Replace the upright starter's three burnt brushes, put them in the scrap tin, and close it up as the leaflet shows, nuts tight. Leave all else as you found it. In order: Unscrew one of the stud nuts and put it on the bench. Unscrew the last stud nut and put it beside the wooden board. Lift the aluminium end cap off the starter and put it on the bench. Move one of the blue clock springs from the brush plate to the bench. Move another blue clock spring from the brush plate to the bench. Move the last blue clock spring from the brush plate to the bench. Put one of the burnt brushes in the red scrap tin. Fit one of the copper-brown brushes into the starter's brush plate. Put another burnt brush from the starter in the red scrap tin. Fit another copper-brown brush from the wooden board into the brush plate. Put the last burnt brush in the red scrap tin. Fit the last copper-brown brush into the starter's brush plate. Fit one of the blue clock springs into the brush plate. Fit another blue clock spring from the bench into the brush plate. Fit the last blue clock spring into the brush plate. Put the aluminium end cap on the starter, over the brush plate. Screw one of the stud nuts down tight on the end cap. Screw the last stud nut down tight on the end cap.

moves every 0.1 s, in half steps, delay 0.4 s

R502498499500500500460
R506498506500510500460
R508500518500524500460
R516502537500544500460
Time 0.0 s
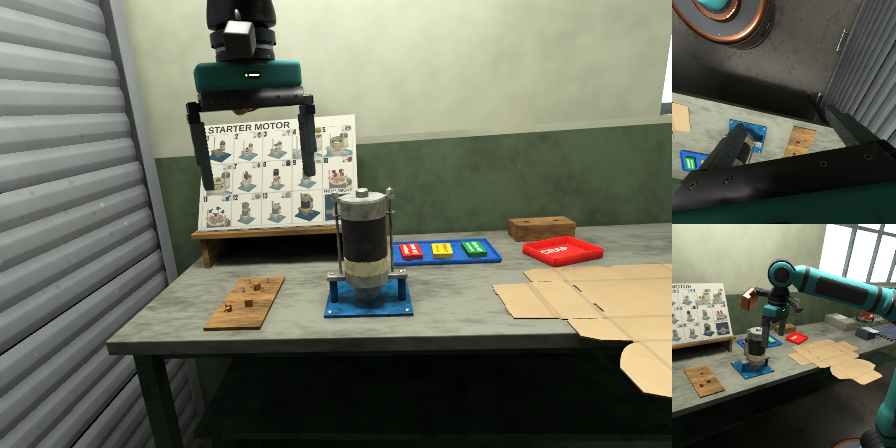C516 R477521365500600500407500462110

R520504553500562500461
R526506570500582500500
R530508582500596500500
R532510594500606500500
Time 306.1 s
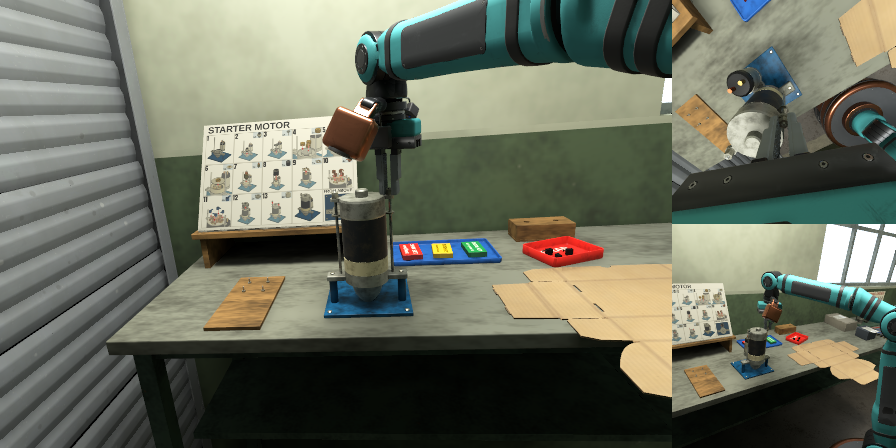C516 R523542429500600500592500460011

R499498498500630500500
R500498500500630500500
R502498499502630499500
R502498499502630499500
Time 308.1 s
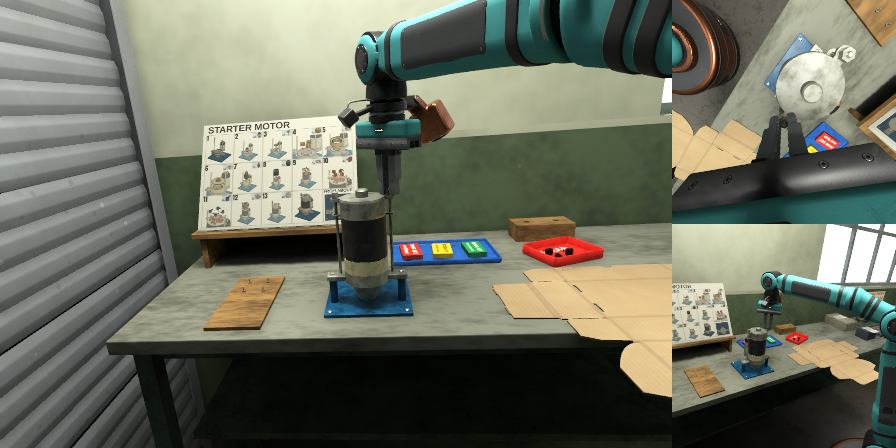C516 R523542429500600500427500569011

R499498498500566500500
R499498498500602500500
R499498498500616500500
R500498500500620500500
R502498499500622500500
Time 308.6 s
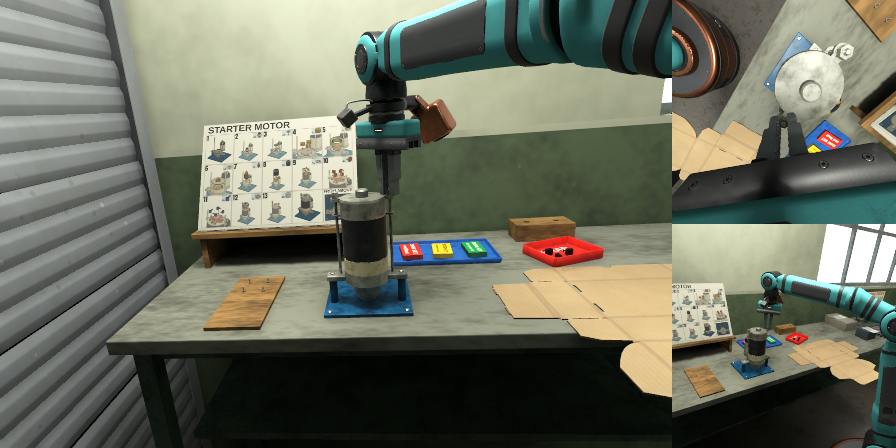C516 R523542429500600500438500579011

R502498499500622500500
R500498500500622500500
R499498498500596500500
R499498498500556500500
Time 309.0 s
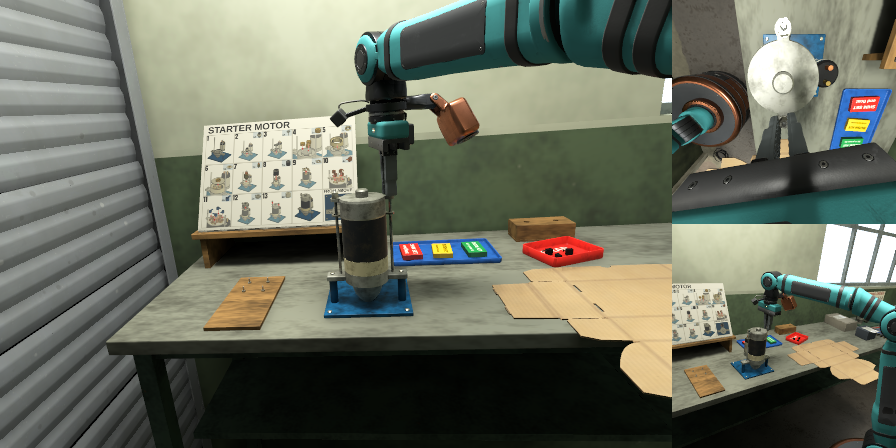C516 R523542429500600500505500600012

hold
hold
hold
R501498497500500500510
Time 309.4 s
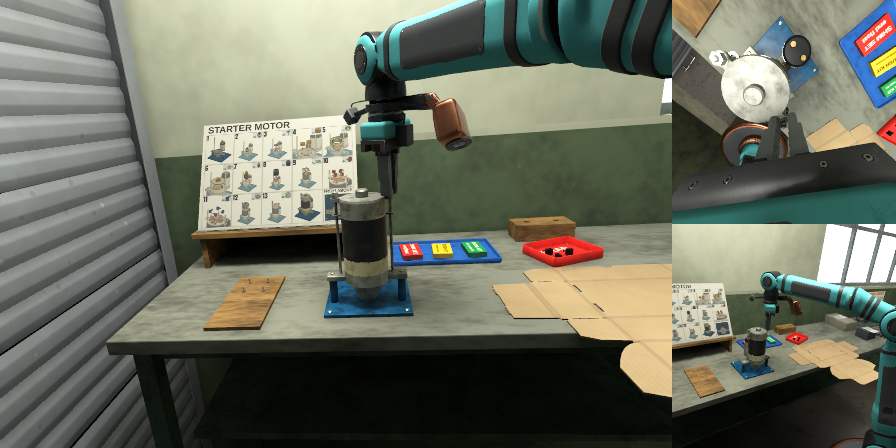C516 R523542429500600500561500579012

R501498497500500500507
hold
hold
hold
R502496499
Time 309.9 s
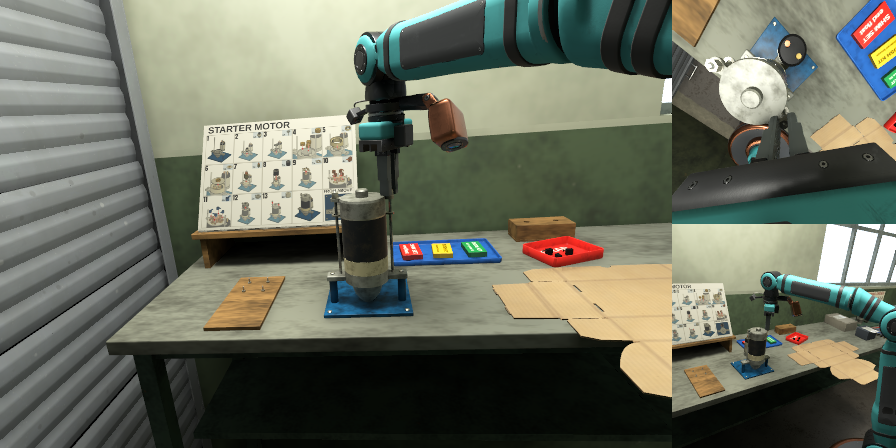C516 R523542429500600500563500578020

R502494499
R502488499
R501480497
R501466497
R500456496500496500500
R497448486500482500500
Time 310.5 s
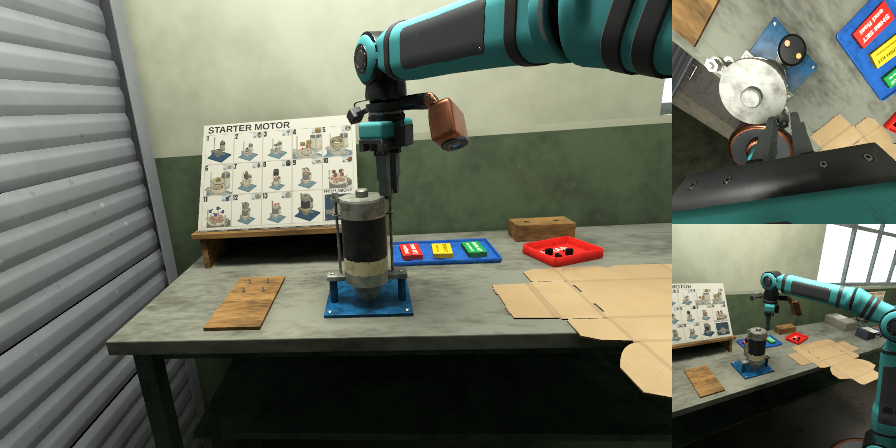C516 R523541429500600500562500578019

R491446475500464500525
R488446461501444502500
R483450452501430502500
R482454448500422500500
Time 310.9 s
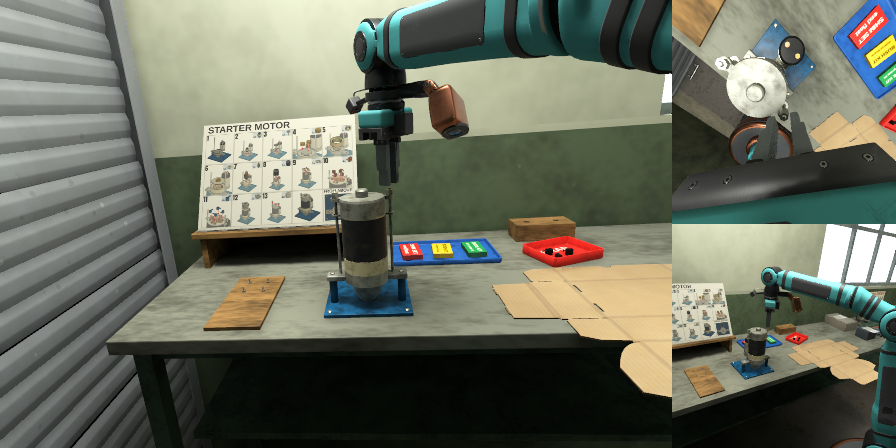C516 R523536429500600500561500579019

R482460448500424500500
R486468455500434500500
R487478464500448500500
R495486478500468500500
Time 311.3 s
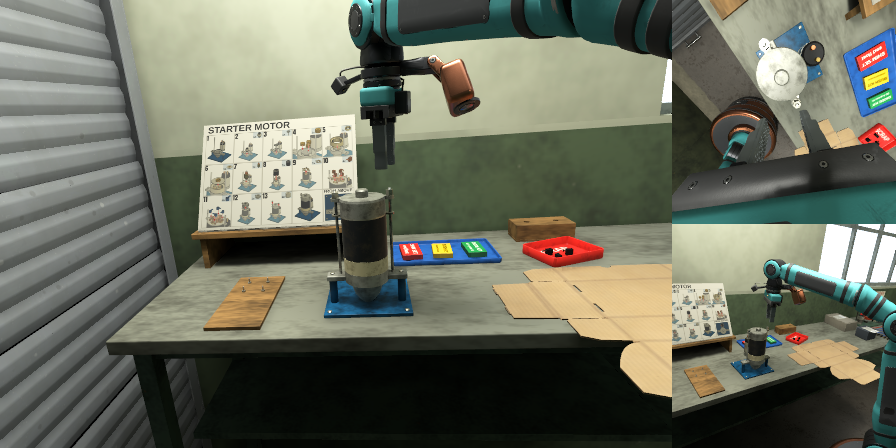C516 R520527422500600500531500595044

hold
hold
R501498497
hold
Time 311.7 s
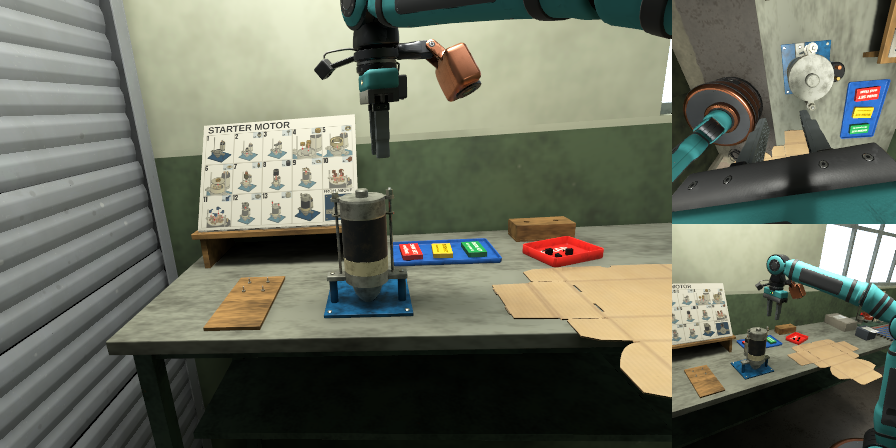C516 R518522415500600500490500599044

hold
hold
hold
hold
hold
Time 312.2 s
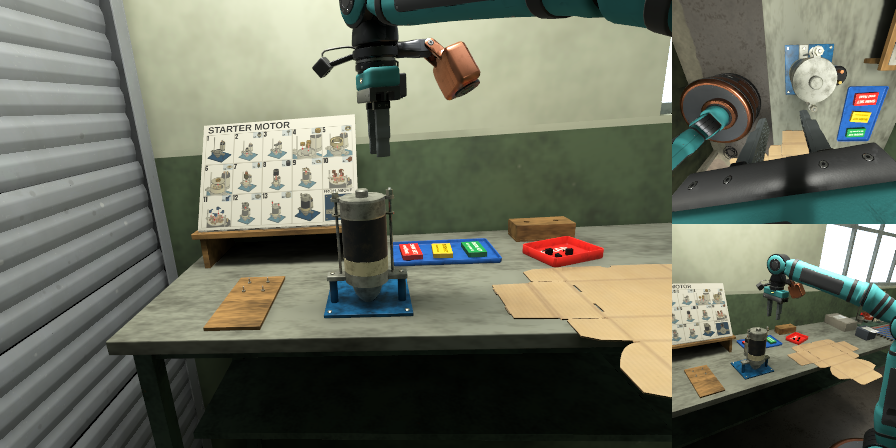C516 R518522414500600500489500599044

hold
hold
hold
hold
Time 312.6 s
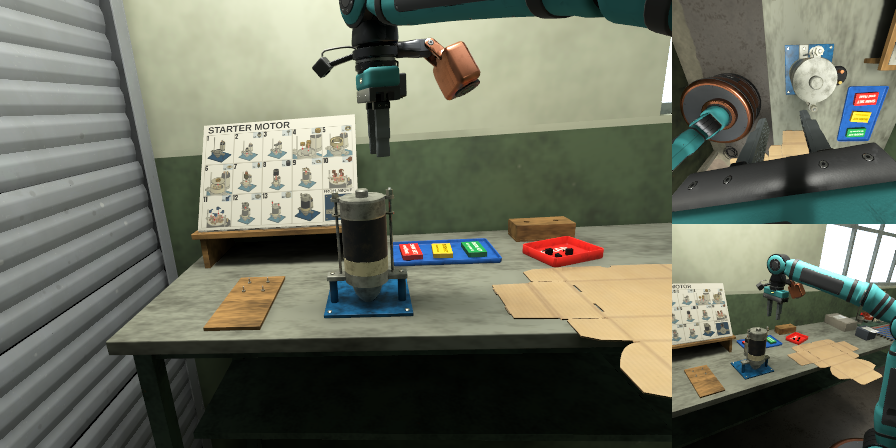C516 R518522414500600500489500599044

hold
hold
hold
hold
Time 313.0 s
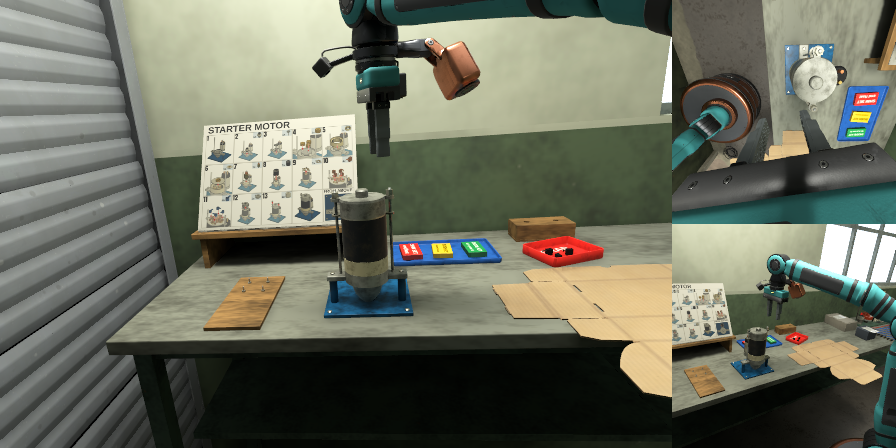C516 R518522414500600500489500599044

done
